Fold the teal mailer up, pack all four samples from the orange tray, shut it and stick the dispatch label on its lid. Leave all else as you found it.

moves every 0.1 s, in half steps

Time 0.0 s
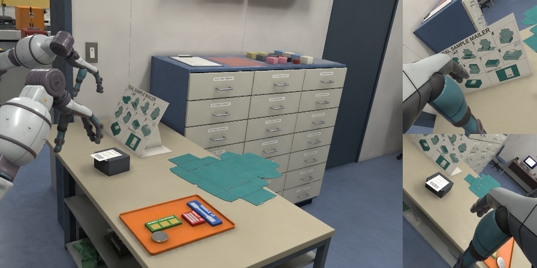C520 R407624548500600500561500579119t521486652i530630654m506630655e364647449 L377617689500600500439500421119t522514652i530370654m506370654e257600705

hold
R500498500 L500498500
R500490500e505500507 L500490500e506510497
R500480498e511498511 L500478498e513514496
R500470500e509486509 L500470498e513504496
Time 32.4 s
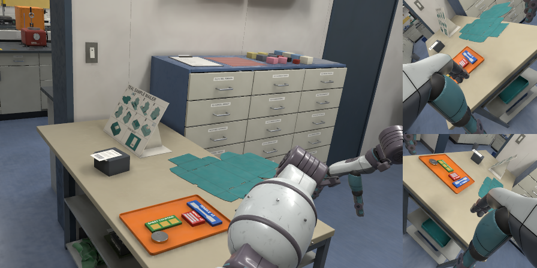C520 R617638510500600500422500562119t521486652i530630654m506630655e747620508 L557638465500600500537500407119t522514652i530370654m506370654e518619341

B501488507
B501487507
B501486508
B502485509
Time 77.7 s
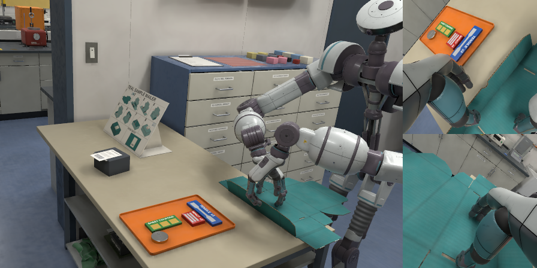C520 R587684598500600498562499421090t521503653i530613654m506614655e575635728 L574664560535593509590464523055t521479653i530404655m506404655e688614524

L489468475499488502500
L511478458496474511500
L526484436492464518500
Rt500502500 L542498425492470518500
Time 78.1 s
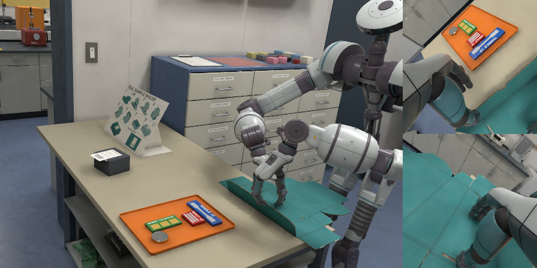C520 R587684598500600498562498421090t521503653i530613654m506614655e575635728 L577659550524596511587473542055t521479653i530404655m506404655e694613522

Rm500501501 L555512430495486513500e591490472
L564528442498498508500e591488475
Rt500503500 L569538457498502503500e590490481
L563540472500504500500
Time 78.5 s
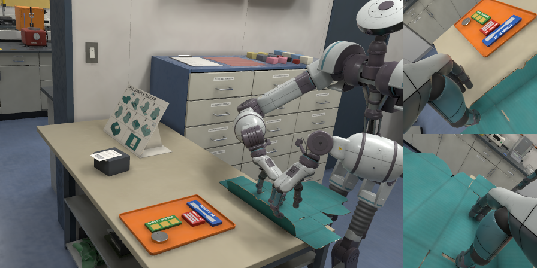C520 R587684597500600498561498421091t521502653i530613654m506614655e575635728 L591665539519598509587479545055t521479653i530404655m506404655e714611517

L546528481500504500500
L525518489
L507510495
Rt500504501 L498504499
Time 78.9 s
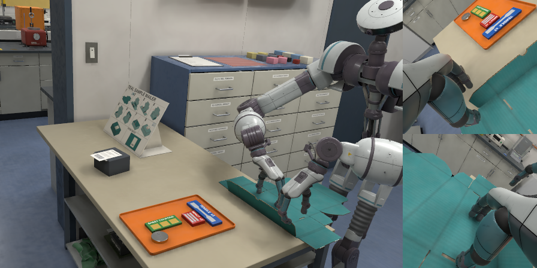C520 R587684597500600498561498421091t521502653i530613654m506614655e576635728 L596668538518598509588479543055t521479653i530404655m506404655e721610516

Rm499501500
hold
hold
L497504498
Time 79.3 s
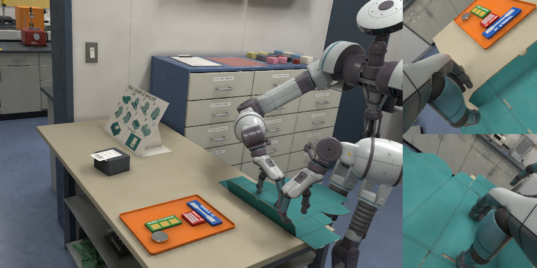C520 R587684597500600499562499421091t521502653i530613654m506614654e575635728 L596668538519598509588479543055t521479653i530404655m506404655e721610516

hold
Rm500500501 L497504498
L497504498
hold
Rm500500502
L498506499
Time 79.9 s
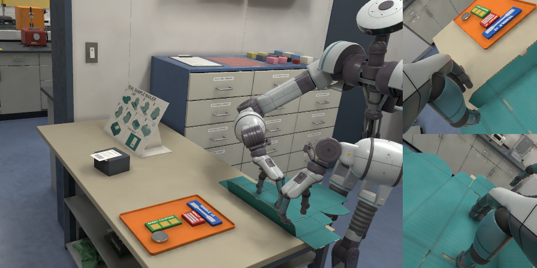C520 R587684597500600499562499421091t521502653i530613654m506614654e575635728 L596668538519598509588479543055t521479653i530404655m506404655e721610516

L496516502
Rm499500501 L497528505
L503540506
L512540507
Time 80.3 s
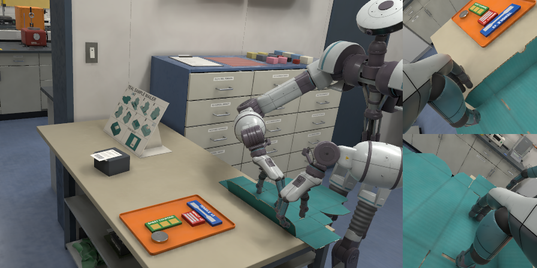C520 R587684597500600498562498421091t521502653i530613654m506614655e575635728 L596673539519598509588479543055t521479653i530404655m506404655e721612517

L522524513
Rt500504501 L531504518
L536494526
L536492537
